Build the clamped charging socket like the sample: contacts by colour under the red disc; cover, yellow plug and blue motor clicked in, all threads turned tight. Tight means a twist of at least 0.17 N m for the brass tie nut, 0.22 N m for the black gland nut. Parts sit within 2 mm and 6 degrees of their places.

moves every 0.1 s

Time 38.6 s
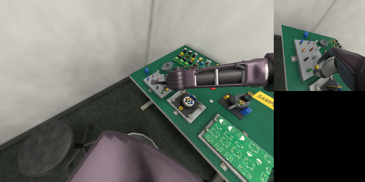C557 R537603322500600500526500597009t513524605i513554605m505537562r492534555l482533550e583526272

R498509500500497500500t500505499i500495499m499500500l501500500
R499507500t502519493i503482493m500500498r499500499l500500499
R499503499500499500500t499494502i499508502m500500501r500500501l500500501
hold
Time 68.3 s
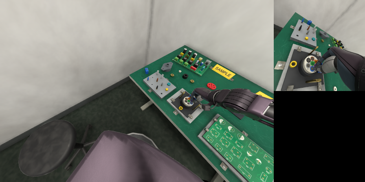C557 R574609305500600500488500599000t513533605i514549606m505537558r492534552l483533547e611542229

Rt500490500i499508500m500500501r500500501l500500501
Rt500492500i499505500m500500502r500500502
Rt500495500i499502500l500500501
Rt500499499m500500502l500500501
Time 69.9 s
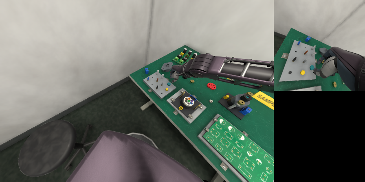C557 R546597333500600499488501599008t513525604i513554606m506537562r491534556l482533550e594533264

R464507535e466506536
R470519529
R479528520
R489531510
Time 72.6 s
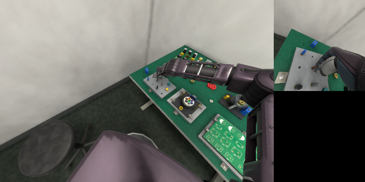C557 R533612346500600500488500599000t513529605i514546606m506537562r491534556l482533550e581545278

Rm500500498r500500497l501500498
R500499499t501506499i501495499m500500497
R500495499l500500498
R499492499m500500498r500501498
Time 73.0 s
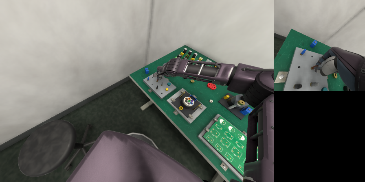C557 R533611346500600500488500599000t513530605i514546606m506537559r491534553l482533548e581545277

R499493500i501495498m500500498l500501498
hold
R499499500
hold
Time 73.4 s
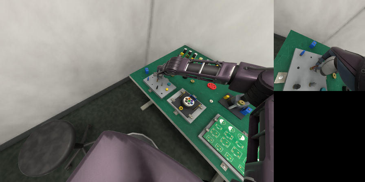C557 R533610346500600500488500599000t513530605i514545605m506537557r491535552l482534546e581544277

hold
hold
R499490499e499491500
R499480499e500483498
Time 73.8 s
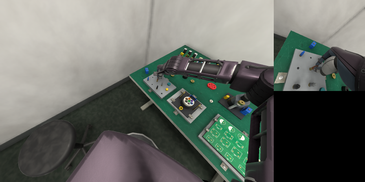C557 R533608346500600500488500599000t513530605i514545605m506537557r491535552l482534546e581543277

R499467499
R501460497
R508457489
R517463480
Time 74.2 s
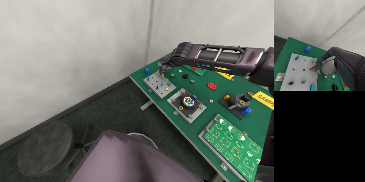C557 R536592343500600500488500599000t513530605i514545605m506537557r491535552l482534546e583533274

R526475470e527480469
R532489463
R535497460
R535500461
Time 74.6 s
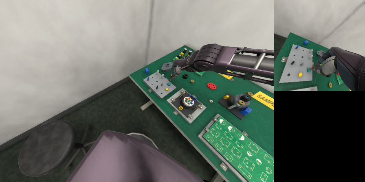C557 R549588329500600500488500599000t513530605i514545605m506537557r491535552l482534546e595528260

R534501461
R534501461e525501453
R532504462500500499500e521503454
R529509465e517508458
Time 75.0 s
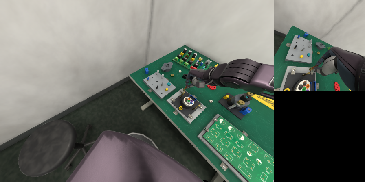C557 R563589313500600501489499599000t513530605i514545605m506537557r491535552l482534546e606529241

R521516475e513512469
R512521486
R504520494
R501515498
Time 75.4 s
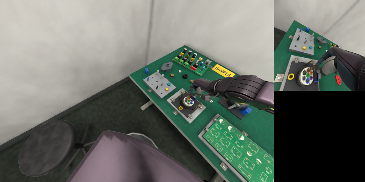C557 R567597308500600501488499599000t513530605i514545605m506537557r491535552l482534546e610535233

R500508499
R499503500
hold
hold
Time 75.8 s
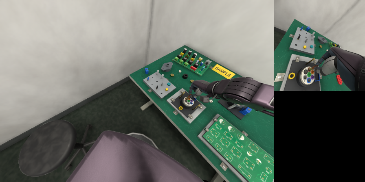C557 R567598308500600500488500599000t513530605i514545605m506537557r491535552l482534546e610536233

hold
Rt502505499i500496499r500500499
hold
R500500501
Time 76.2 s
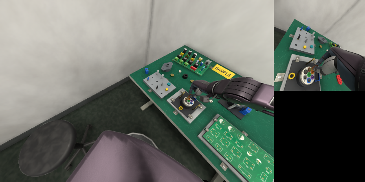C557 R567598308500600500488500599000t514531605i514546606m506537557r491535551l482534546e610536233

R500502501
R499503501
R499504500
R499504500
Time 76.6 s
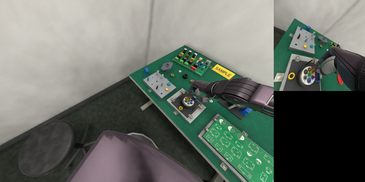C557 R568600308500600500488500599000t514531605i514546606m506537557r491535551l482534546e610537234

R499504500
R499503500
R499503500
R499504500t500504498i501494498
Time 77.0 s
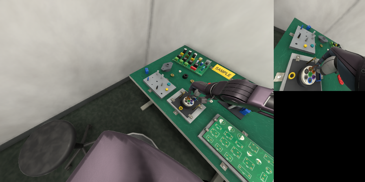C557 R568601308501600500489500599000t514531605i514546606m506537557r491535551l482534546e610538234

R498505500
R498505500
R499504500
R499504500
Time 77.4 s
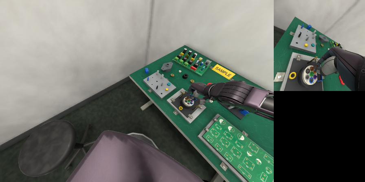C557 R568603308500600500488500599000t514530604i514545606m506537557r491535551l482534546e610539234

R499505500
R499505500
R499505500
R499505500
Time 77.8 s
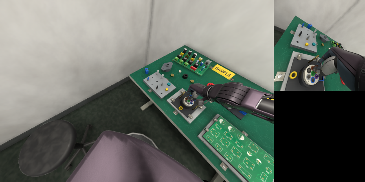C557 R568606308500600500488500599000t514530604i514545606m506537557r491535551l482534546e610541235

R499505500
R499504500
R499504500
R499505500
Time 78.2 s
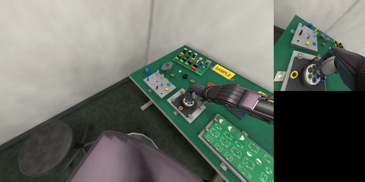C557 R568608308500600500488500599000t514530604i514545606m506537557r491535551l482534546e610542235

R499504500
hold
hold
Rt499505499
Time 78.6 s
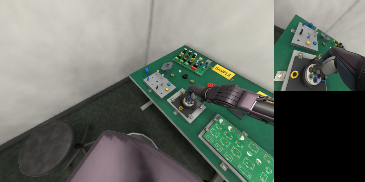C557 R568608308500600500489500599000t514530604i514545606m506537557r491535551l482534546e610543235

hold
hold
hold
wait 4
Rt500504499i501496499
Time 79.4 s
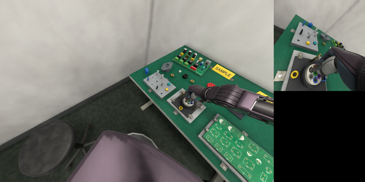C557 R568608308500600500488500599000t513530605i514545606m506537557r491535551l482534546e610543235

Rt500502499i500498499
Rt500499500i500501500
Rt500497500i500503500
Rt500495500i500505500
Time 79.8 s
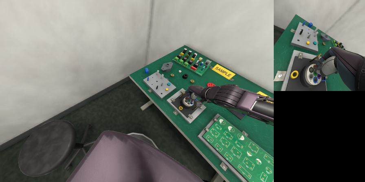C557 R568608308500600500489500599001t513529604i514547606m506537557r491535551l482534546e610543235

Rt500494500i499507500m500500502r500500502l500500501
Rt499494500i499505500l500499502
Rt499495500r500500503l500499503
Rt499496500m500500502
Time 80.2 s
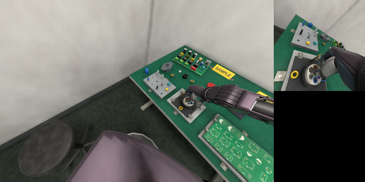C557 R568608308500600500489500599009t513524604i513553606m506537559r492534553l482533549e610543235

R499492500t499497500r500500502
R497481501500499500500t498498500m500500502l501500501e498485500
R488473508500493500500
R476471518500487500500t500503500r500499501
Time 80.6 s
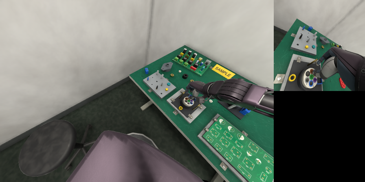C557 R565601311501600500483500598011t512521604i513553606m506537561r492534555l482533550e609538236

R466479527500483500500t501504500m500500501
R457490533500480500500
R455498535500480500500e476494546
R455500535500480500500
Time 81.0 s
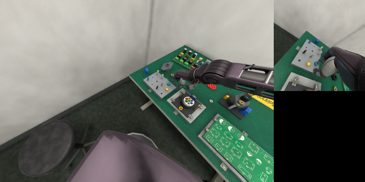C557 R549597324501600500457500590007t513525604i513553606m506537562r492533556l482533550e602533252

R455499535500480500500
R455500535500480500500
R455500535501481501500
R455501535501481500500
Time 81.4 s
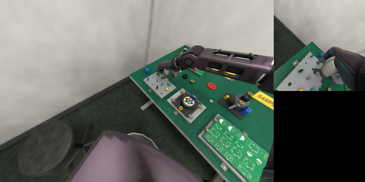C557 R530597338500600500434500575007t513525604i513553606m506537562r492533556l482533550e589536270

R458508532501480500500
R462519528500480500500e461531531
R475528519501485500500
R488531509501491500500
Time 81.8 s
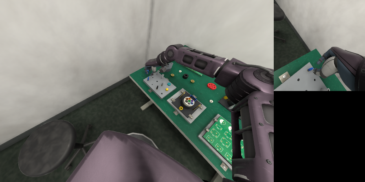C557 R518605348500600500418500557007t513525604i513553606m506537562r492533556l482533550e575548282

R497527502
R500520500
R500511500
hold
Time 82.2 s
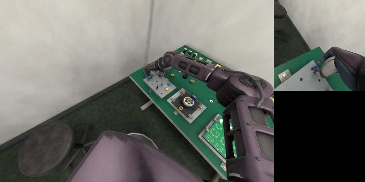C557 R517612349500600500417500555007t513525604i513553606m506537562r492533556l482533550e572555283

hold
hold
Rt500504500i501494500
hold
Rt500504500i501493499
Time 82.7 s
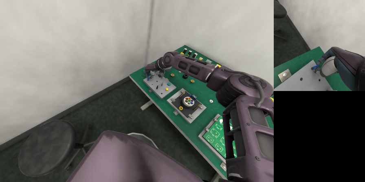C557 R517612349500600500417500555002t513529604i514548606m506537562r492533556l482533550e572555283

Rt500504500i501494499
R499500499t500504500i501495499
Rt500501500i500499500
Rt500504498i500497498m500500498r500501498l500500499
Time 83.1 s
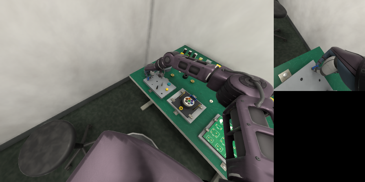C557 R517612349500600500417500555000t513530605i514546606m506537562r492533556l482533550e573555283

Rm500500497r500500498l500500498
R499498499t501505499i501495499r500500497
R499494499m500500497l500500498
R499491500
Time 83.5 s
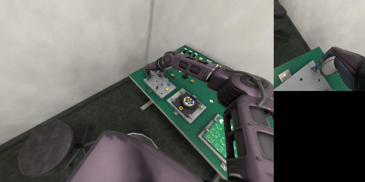C557 R517611348500600500417500555000t513530605i514546606m506537558r492534553l482533547e573554283

Rt500505499r500501498l500501499
hold
hold
R500489499
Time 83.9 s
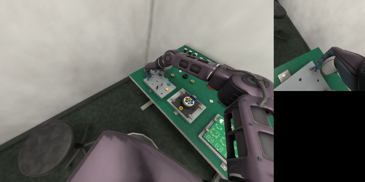C557 R517610349500600500417500555000t512531605i514546606m506537558r492535551l482534547e573554283

R500477499
R500462498
R503455496500499500500e506471496
R514456487500498500500
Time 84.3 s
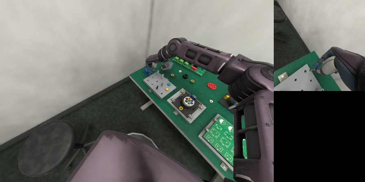C557 R519595347500600500416500555000t512531605i514546606m506537558r492535551l482534547e575546282

R526467476500497500500
R537481467500496500500
R542493463500496500500t502504498i500495498l500500499e540496466
R543499462499496500500
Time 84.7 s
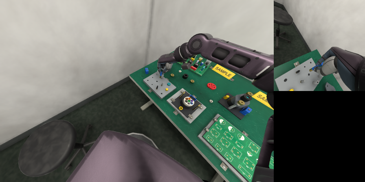C557 R534588335500600501414499551000t513530604i514545606m506537558r492535551l482534546e588540271

R542500462499496500500
R543501461499496500500
R543501461500496500500e530505456
R542500462500496500500e526504455
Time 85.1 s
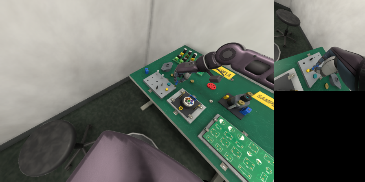C557 R551588319500600501411499546000t513530604i514545605m506537558r492535551l482534546e602542254

R542501462499496499500e522503455
R542504462499496499500e518507457
R540507465499496500500e514508460
R530515473499497500500
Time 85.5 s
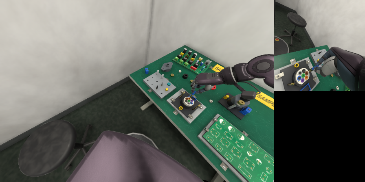C557 R568589305500600501409499541000t513530604i514545605m506537558r492535551l482534546e610544236

R519522483499498500500
R508522492
R502517497
R499509499
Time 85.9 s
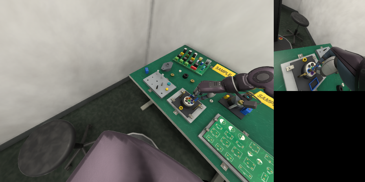C557 R572597301500600500408500540000t513530604i514545605m506537558r492535551l482534546e611548231

hold
hold
R499499500
hold
R498500502
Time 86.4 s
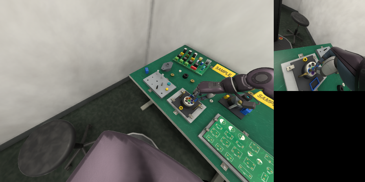C557 R572597301500600500408500540000t513530604i514545605m506537558r492535551l482534546e611549231

R497501503
R497502502
R498503501
R498504500t500505499
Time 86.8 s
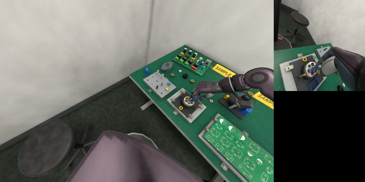C557 R571599302500600500408500540000t513530604i514545605m506537558r492535551l482534546e611549232

R499504500
R499504499
R499504499
R499505499
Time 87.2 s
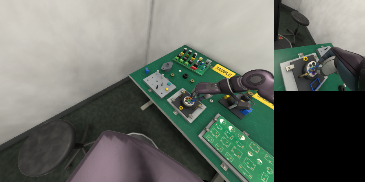C557 R571600302500600500408500540000t513530604i514545605m506537558r492535551l482534546e611550232

R500505500
R501504500
R501504500
R500504499
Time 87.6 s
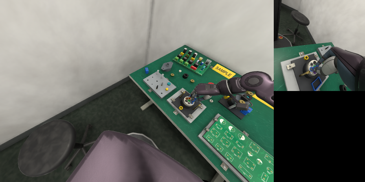C557 R572602302500600500408500540000t513530604i514545605m506537558r492535551l482534546e611551232

R500505500
R499505500
R499505500
R499505499
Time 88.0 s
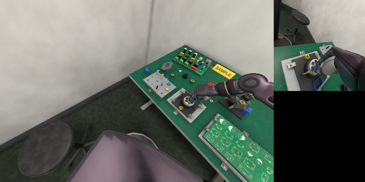C557 R572605302500600500408500540000t513530604i514545605m506537558r492535551l482534546e611552232

R499505500
R499505500
R498504500
R499504500
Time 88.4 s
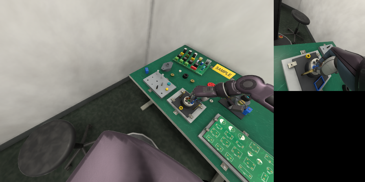C557 R572607302500600500408500540000t513530604i514545605m506537558r492535551l482534546e611553232

R499504500
R499503500
hold
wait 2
Rt500502499i500498499
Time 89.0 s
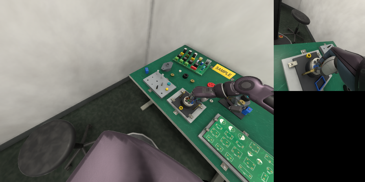C557 R572608302500600500408500540000t513530604i514545605m506537558r492535551l482534546e611554232

Rt500501500i500501500
Rt500498500i500502500
Rt500496500i499504500
Rt500494500i499507500m500500501r500500501l500500501
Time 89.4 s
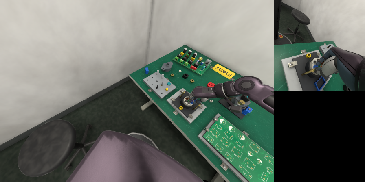C557 R572608302500600500408500540003t513527604i513548605m506537558r492535551l482534546e611554232

Rt500497500i499506500m500499503r500500502
Rr500500503l500500502
Rt500501500m500500503r500500502l500500502
R499494500r500500502e500493501
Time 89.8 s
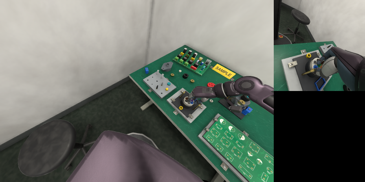C557 R572608302500600500408500540007t513525604i513553605m506536561r492534554l482533548e611554232

R498485500l500500501
R491476505l501500501
R481471512r500499501
R469476521500499500500
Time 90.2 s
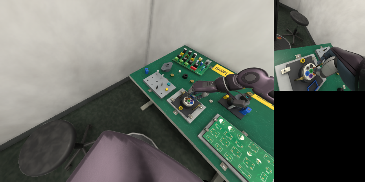C557 R567599305500600500408500540007t513526604i513553605m506537562r492534555l482533549e610550235

R460487528l500500501
R455496531e484495541
R453499532l500499501e480495543
R453499532e477495542
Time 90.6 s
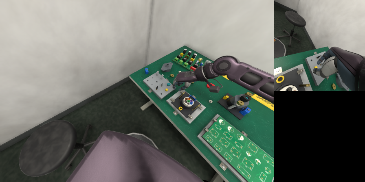C557 R549598318500600500408500539007t513526604i513553605m506537562r492533555l482533550e604548251

R452500532e473497542
R456506530
R461518526
R472527519
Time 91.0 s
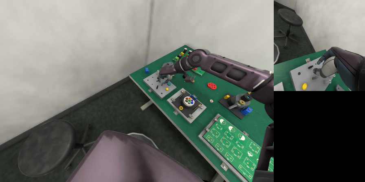C557 R533601329500600500408500539007t513526604i513553605m506537562r492533555l482532550e593548267

R485531509
R495528502
R499521499
R499513500
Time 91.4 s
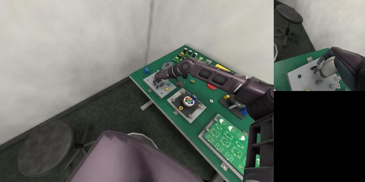C557 R530611331500600500408500539007t513526604i513553605m506537562r492533555l482532550e589555270

hold
hold
R500499499
hold
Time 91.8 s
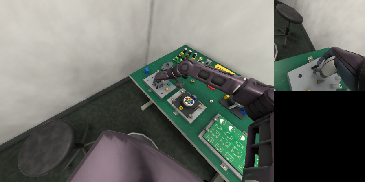C557 R531612331500600500408500539007t513526604i513553605m506537562r492533555l482532550e589556270

Rt500505500i501495500m499500501
hold
Rt500505500i501495500
Rt500505500i500495500
